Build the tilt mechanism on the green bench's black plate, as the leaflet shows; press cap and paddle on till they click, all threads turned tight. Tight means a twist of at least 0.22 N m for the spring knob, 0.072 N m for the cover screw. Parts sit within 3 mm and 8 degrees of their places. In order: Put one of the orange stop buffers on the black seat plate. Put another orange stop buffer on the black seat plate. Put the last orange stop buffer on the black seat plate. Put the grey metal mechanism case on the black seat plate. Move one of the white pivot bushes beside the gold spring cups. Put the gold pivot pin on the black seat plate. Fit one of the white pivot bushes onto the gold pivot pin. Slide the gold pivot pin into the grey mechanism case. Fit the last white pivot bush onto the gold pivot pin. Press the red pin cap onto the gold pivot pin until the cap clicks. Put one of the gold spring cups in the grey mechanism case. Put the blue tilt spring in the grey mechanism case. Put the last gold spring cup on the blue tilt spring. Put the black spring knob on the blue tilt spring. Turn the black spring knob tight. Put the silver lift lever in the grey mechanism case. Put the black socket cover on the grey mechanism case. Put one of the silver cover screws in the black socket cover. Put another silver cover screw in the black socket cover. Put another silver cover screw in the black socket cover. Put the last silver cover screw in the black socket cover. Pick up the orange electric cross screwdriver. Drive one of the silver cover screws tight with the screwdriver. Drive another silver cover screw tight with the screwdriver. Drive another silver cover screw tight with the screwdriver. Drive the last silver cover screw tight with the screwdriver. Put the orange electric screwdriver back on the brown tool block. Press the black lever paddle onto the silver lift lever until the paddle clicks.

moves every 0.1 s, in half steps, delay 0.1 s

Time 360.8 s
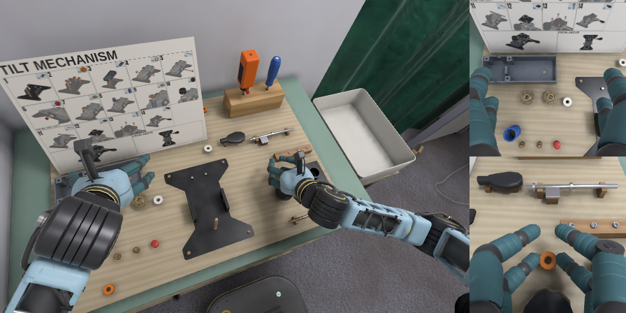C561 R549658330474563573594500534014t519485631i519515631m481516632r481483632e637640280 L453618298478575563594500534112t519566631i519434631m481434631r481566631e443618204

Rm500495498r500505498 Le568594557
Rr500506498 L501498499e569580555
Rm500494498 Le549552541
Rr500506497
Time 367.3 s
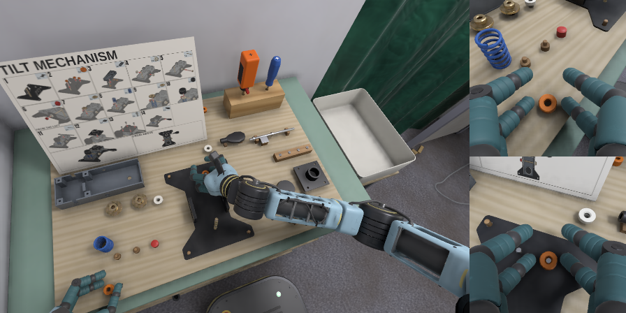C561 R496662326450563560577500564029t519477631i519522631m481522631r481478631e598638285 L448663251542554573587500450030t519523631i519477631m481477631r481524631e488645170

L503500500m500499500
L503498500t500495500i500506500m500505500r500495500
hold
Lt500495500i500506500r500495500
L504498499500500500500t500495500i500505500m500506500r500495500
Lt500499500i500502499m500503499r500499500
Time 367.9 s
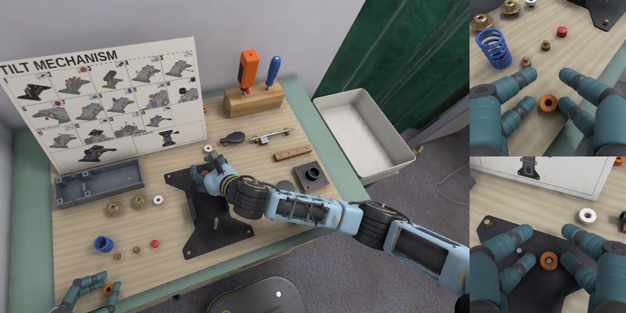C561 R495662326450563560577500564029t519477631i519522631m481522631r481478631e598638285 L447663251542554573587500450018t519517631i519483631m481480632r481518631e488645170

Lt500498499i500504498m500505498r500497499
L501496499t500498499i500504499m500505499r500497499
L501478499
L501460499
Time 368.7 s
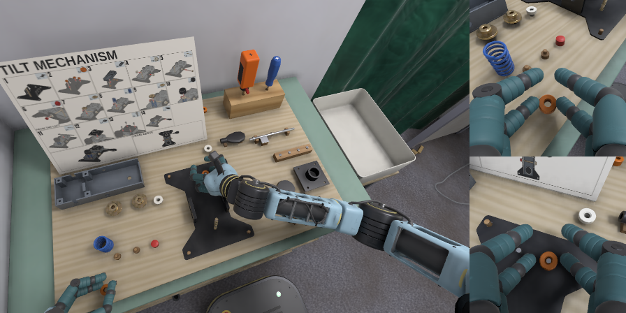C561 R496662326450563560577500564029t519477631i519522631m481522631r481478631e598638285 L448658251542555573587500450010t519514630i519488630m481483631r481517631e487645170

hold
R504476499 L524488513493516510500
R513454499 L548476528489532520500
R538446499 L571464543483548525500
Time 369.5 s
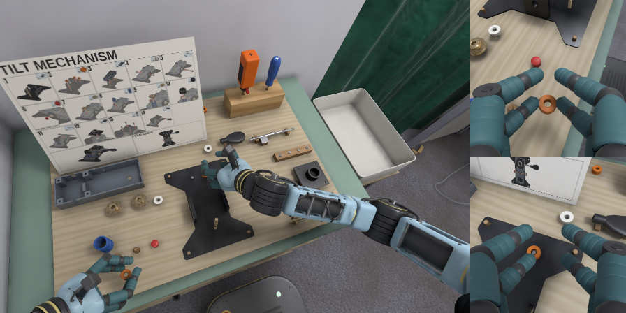C561 R511651326450563560576500564029t519477631i519522631m481522631r481478631e612638288 L465650262555572542557505418010t519514630i519488630m481483631r481517631e467638175

R620466496e607492500 L586460550487566507500e387432585
R600474496e591488497 L585460548489568503500e401430605
R576480497 L583462547490568496500e428444623
R547488499 L582460548492568492500e455458636
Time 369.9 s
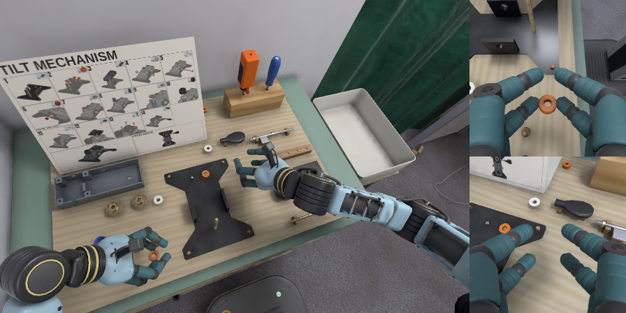C561 R528646325450563560576500565029t519477631i519522631m481522631r481478631e629637288 L479644269563576515524500403010t519514630i519488630m481483631r481517631e449626192

L583460550492566486500e480470644
L585460551494564480500e498474646
L586462552496564476500e514474641
L586462552497562469500e527472637
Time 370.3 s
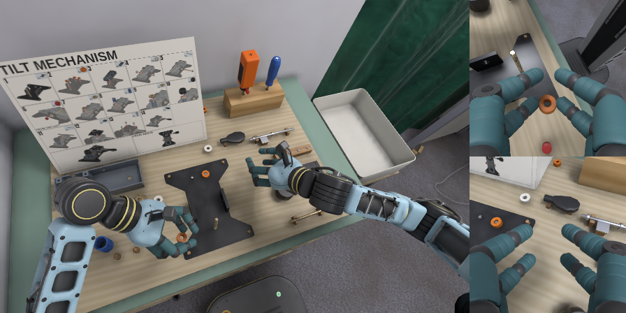C561 R532645325450563560577500564029t519477631i519522631m481522631r481478631e631636287 L493638278569570484483494402010t519514630i519488630m481483631r481517631e447621217

R503498497 L583468550497558466500e535470626
L562496537499542473500e530476586
L538524521500524483500e518486547
L518530507e508496517
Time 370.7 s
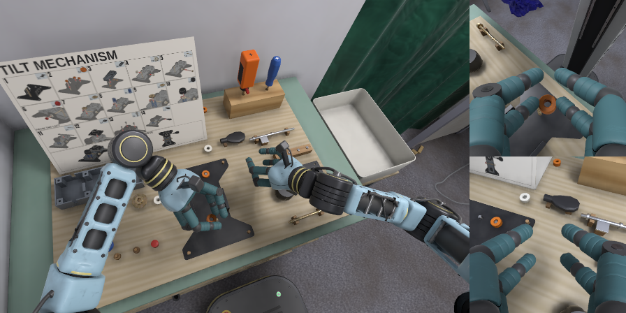C561 R532645326450563560577500564029t519477631i519522631m481522631r481478631e631636287 L506634285572557460452498412010t519514630i519488630m481483631r481517631e452617234

Le503498506
hold
hold
hold
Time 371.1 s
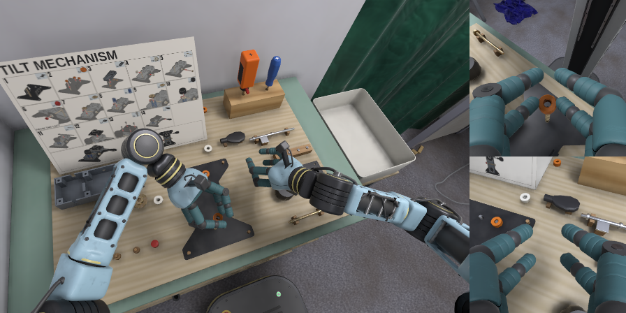C561 R532645325450563560577500564029t519477631i519522631m481522631r481478631e631636287 L507638286572556458450499413010t519514630i519488630m481483631r481517631e452617234

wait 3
R499500499 L499498499
hold
hold
R501500499
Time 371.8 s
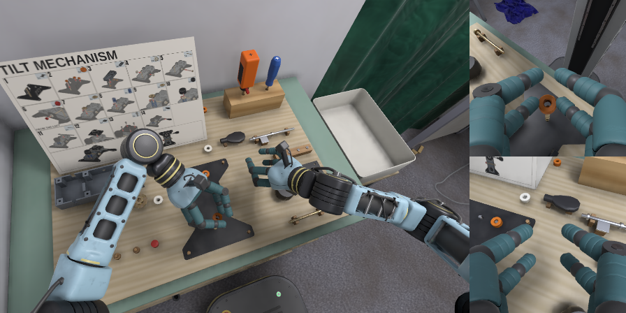C561 R532645325450563560577500564029t519477631i519522631m481522631r481478631e631636287 L507637286572556459450500413010t519514630i519488630m481483631r481517631e452617234

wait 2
L503506497
L501510496
L500516497
L500516497
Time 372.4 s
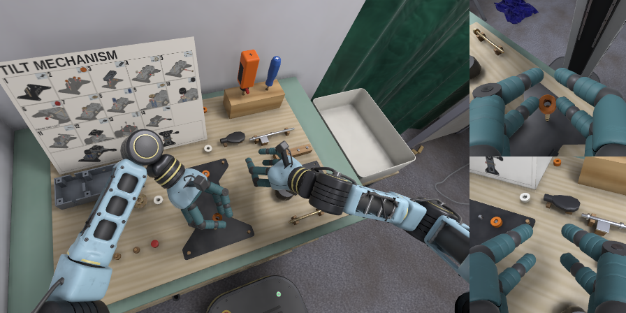C561 R532645325450563560577500564029t519477631i519522631m481522631r481478631e631636287 L507639286572556459450500413010t519514630i519488630m481483631r481517631e452617234

L501518499
L501520499
L501530499
L501542499
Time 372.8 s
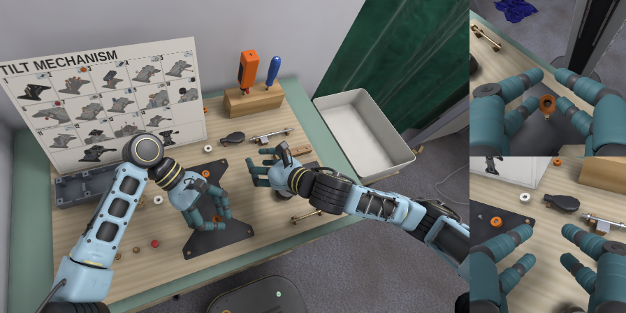C561 R532645325450563560577500564029t519477631i519522631m481522631r481478631e631636287 L507643286572556459450500413010t519514630i519488630m481483631r481517631e453619234

L501552499
L501558499
L501562499
L503564497
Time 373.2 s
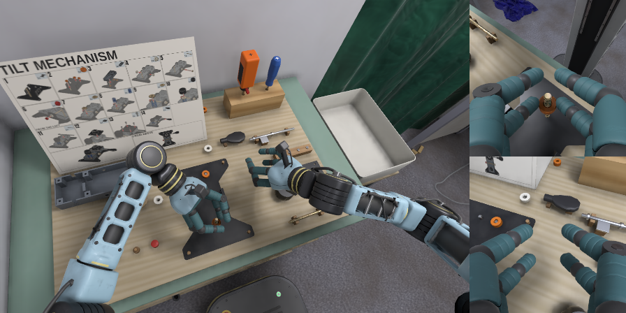C561 R532645325450563560577500564029t519477631i519522631m481522631r481478631e631636287 L507651286572555458450499413010t519514630i519488630m481483631r481517631e455622233

L503562497
L501554499
L500538497
hold
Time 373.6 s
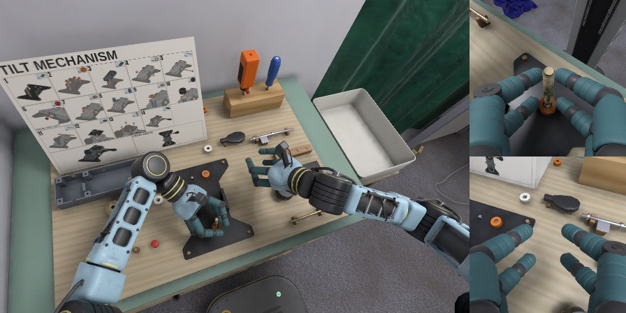C561 R532645325450563560577500564029t519477631i519522631m481522631r481478631e631636287 L507662286572555458450499413010t519514630i519488630m481483631r481517631e457625233

L501504499t500502501i500497501m500501500r500499500
Lt500505501i500493501m500497500r500503500
Lt500508501i500490501m500495501r500505501
Lm500494500r500506500
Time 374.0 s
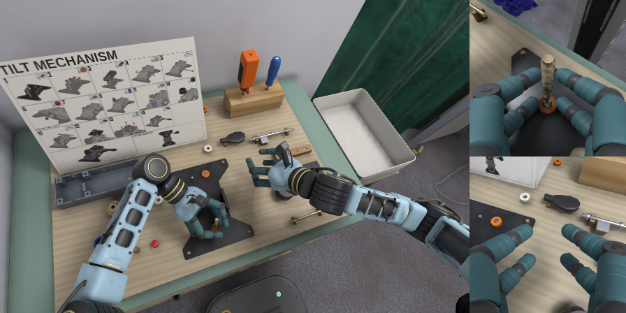C561 R532645325450563560577500564029t519477631i519522631m481522631r481478631e631636287 L507663286572556459450500413017t519517631i519484631m481483630r481517630e457625233

Li500495500m500493501r500507501
Lm500493501r500507501
Lm500493502r500507502
Lm500493502r500507502
Lm500493502r500507502
Lr500507502
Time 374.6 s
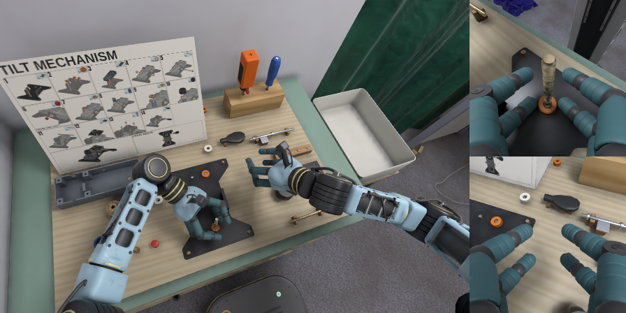C561 R532645325450563560577500564029t519477631i519522631m481522631r481478631e631636287 L507663286572556459450500413029t519523632i519478631m481477631r481523631e457625233

Lm500493501r500507501
Lr500507501
Lr500507501
hold
R501498499 Lm500495501
Re496508504 Le496504501
Re493516507 L501502499m500496501e494512503
R500498500e490522510 Le493520501
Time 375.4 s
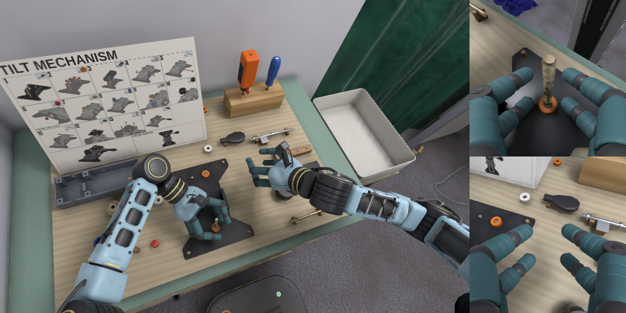C561 R532645325450563560577500564029t519477631i519522631m481522631r481478631e631637288 L507663286572556459450500413029t519523632i519478631m481476631r481524631e456625233

R500496500e489526511 Lr500504501e494526500
Re486528514 Le493528501
Re484532516 Lm500497502e492532500
Re483534517 Le493536501
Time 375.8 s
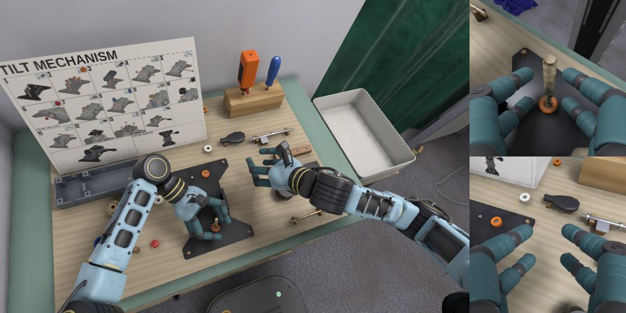C561 R532645325450563560577500564029t519477631i519522631m481522631r481478631e629642290 L507663286572556459450500413029t519523632i519478631m481476631r481524631e455630233

Re482534518 Lm500497501r500503501e493536501
Re482534518 L501502496m500497501r500502501e493536504
Re480534520 Lm500498501r500501501e493536504
Re479534518 Le494538506
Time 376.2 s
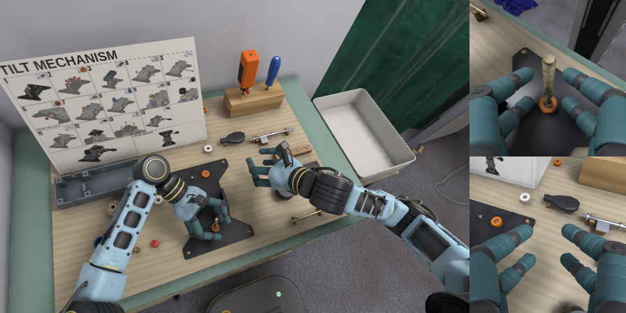C561 R532645325450563560577500564029t519477631i519522631m481522631r481478631e626648293 L507663286572556459450500413029t519523632i519478631m481476632r481524631e453636234

Re479534518 Lr500501501e494536506
R500500500e480530517 Lm500499500r500500501e497532506
Re483524514 L503504497e497528506
Re487518510 Le499522504
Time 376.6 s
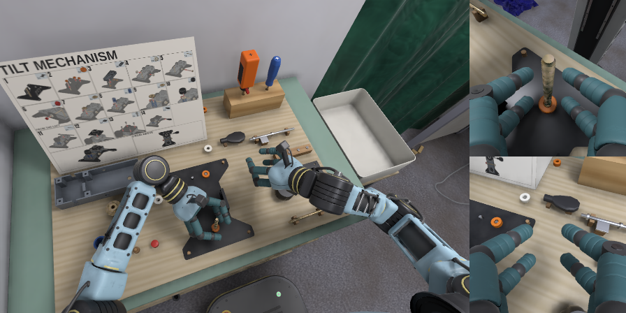C561 R532645325450563560577500564029t519477631i519522631m481522631r481478631e622653296 L507663286572556459450500413029t519523632i519478631m481476632r481524632e452642234

R501502499e492514508 Lm500500499e500516503
Re496510504 L501506499r500500499
Lm500501500
Lm500502500
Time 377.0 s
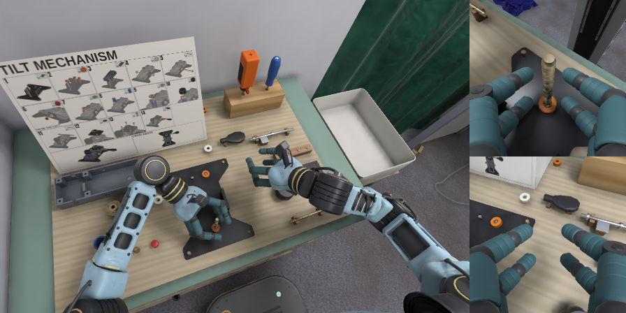C561 R532645325450563560577500564029t519477631i519522631m481522631r481478631e621655297 L507663286572556459450499413029t519523632i519478631m481476631r481524631e452644235

L500504497r500499500
Lr500498500
Lm500502500
Lr500498500
Rt500503500m500500501r500500501 Lm500503500
Rt500516501i500499503m500497504r500505502 Lr500497500
Rt500534499i500493507m500494507r500507507
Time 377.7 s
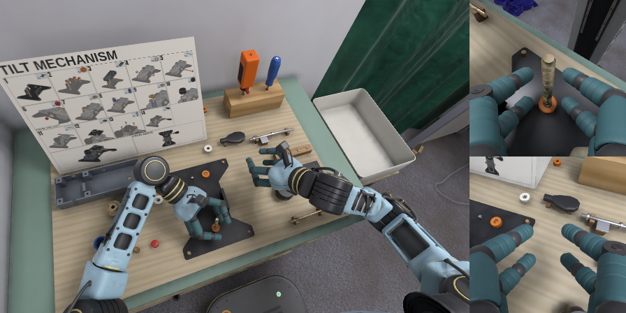C561 R532645325450563560577500564024t519482632i519522632m481522632r481479632e621655297 L507663286572556459451500413029t519523632i519478631m481476631r481524631e452644235

Rt500548490i500489508m500490507r500510508 Lm500504500
Rt500542486i500490505m500490505r500508506
Rm500493502 Lm500504499r500497500
Ri500487499r500504500 Lm500504499
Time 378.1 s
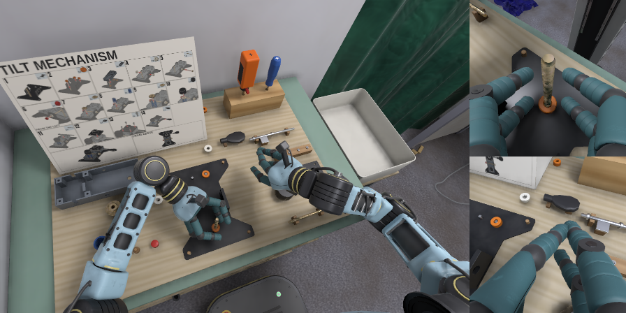C561 R532645325450563560577500564000t519518630i519528641m481513640r481487640e621655297 L507663286572556459451500413029t519523632i519478631m481476632r481524632e452644235

Rt500513491i500485499m500497500 Lm500504499r500496499
Rt500511491i500485499 Lm500503499
R493500510t500510491i500486499m500499500r500501500 L501492499
R479502533500502500500t500512489i500485499 L501466499e490476504
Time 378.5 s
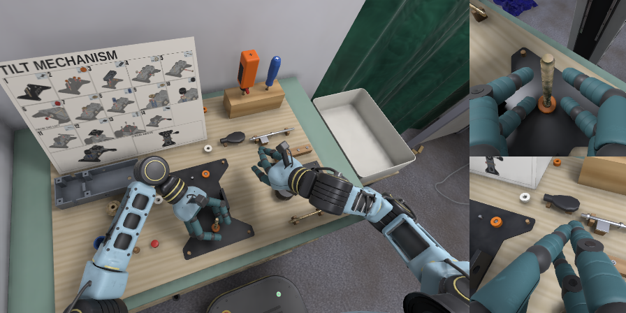C561 R531645326450563560577500564000t519518629i519528641m481511640r481490639e621655297 L507662286572556459450499413029t519523632i519478631m481480630r481521631e452644235

R462504561499504499500t500513488i500487499 L501438499m500501500e486462508
R448506586499504499500m500501500 L500420497m500498501r500501500
R438508605499504499500t500513488 L501414496
R431508614497506500500e435464520 L501412499
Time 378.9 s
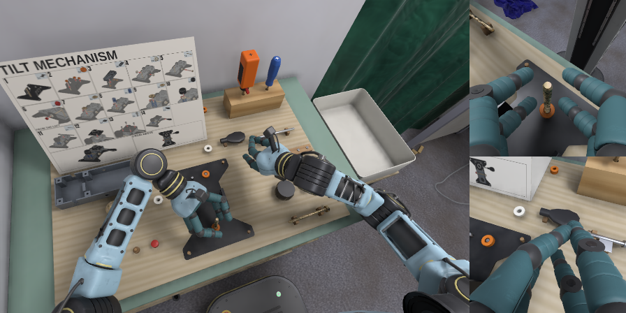C561 R523647339452564560578500563000t519518628i519528641m481511640r481490639e613652299 L507651286572556459451499413029t519523632i519478631m481479631r481521631e450637236

R428508620497506500500m500501500 L501412499r500502500
R428508620499506499500t500512488i500483499 L501410499m500499500
R431510617499506499500i500482499 L484418496510498507500e487450504
R432512613500506500500t500512488i500488499 L449438491532492527500e463430472
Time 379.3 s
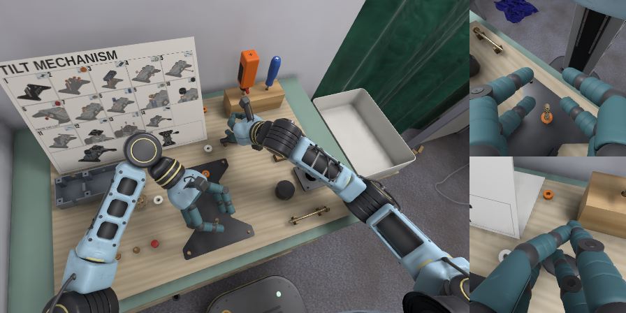C561 R510649361456567560580500560000t519517627i519527641m481511640r481490639e599644302 L506635286571557460451500413029t519523632i519478631m481478631r481523631e449631239

R445520592 L412462486555488547500e442418428
R466536557503504500500t500513487i500492499 L387482483573484559500e438426395
R486540525503502500500i500490499 L377496481579482565500
R497528508t500512488i500492499 L376504483581480567500
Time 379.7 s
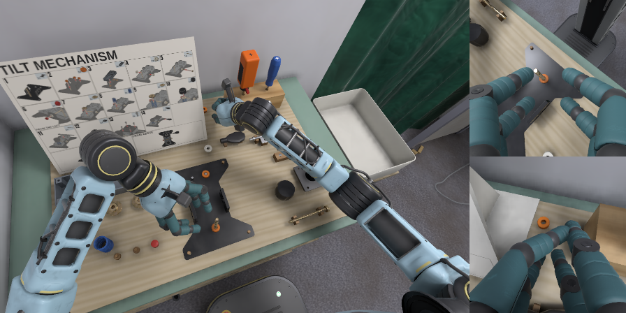C561 R502654373457567560582500558000t519516626i519527641m481511640r481490639e589638301 L488632284550586494456520413029t519523632i519478631m481478631r481523631e439618223

Ri500490499 L385506484576482562500
R503504500i500487499 L404504486566484552500
Ri500491500 L432502489547490538500
Rt500512490i500492500 L463500494525494523500
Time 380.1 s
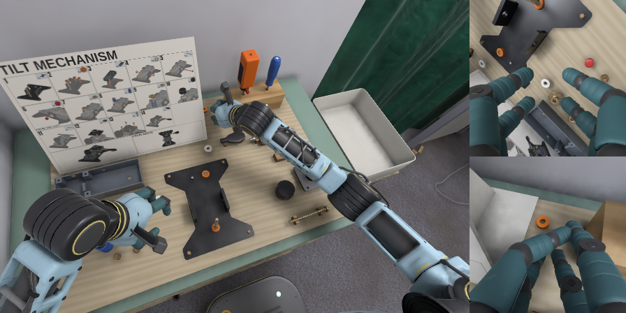C561 R502656373457567561582500558000t519517625i519528641m481511640r481490639e589638301 L469633283519592536455540420029t519523632i519478631m481478631r481523631e436615198

Rt500512490i500493500
Ri500491500
hold
Rt500511491
